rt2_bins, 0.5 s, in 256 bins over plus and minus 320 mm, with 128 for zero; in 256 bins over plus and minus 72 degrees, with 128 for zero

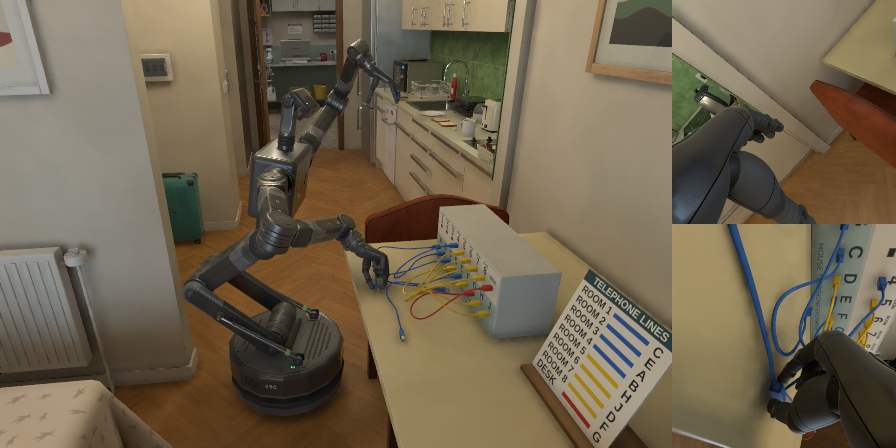R 436 -399 803, 13 -74 -66, 98 18 0, 9, tips 15 30 125, 15 64 126, 6 43 74, -10 40 66, -22 39 59. L 400 299 1266, 0 0 -100, -100 0 0, 96, tips 15 12 123, 21 -106 124, 4 -106 125, -13 -107 122, -28 -104 102. Base. Camera 511 -1633 1557, -15 90 -40, 99 15 -2

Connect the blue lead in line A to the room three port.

0 128 128 128 128 128 128 254 128 131 128 128 125 128 128 128 128 128 128 128 128 128 128 128 128 128 128 128 128 0 128 128 128 128 128 128 128 128 128 128 128 128 128 128 128 128 128 128
